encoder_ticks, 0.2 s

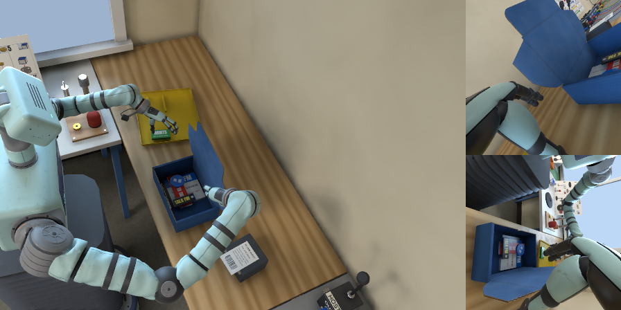R joints 66 41 -33 75 140 -109 -66, 543 -117 274, 34 32 -88, -70 72 0, 81, tips 13 -10 103, 18 89 104, 3 90 105. L joints 1 42 7 111 88 -63 -8, 449 317 120, 25 -26 -93, -81 47 -35, 81, tips 12 10 103, 18 -90 104, 3 -90 105. Torso joints 280. Base. Camera 258 -706 1376, 27 54 -80, 95 -30 12
2802,2519,1669,2902,3646,802,1293,81,13,-10,103,18,89,104,3,90,105,2056,2526,2126,3310,3051,1331,1960,81,12,10,103,18,-90,104,3,-90,105,280,0,0,2048

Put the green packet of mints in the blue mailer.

2802,2519,1669,2903,3646,802,1293,81,13,-10,103,18,89,104,3,90,105,2064,2562,2132,3249,3103,1310,2016,80,13,10,104,18,-90,104,3,-89,105,280,0,0,2048
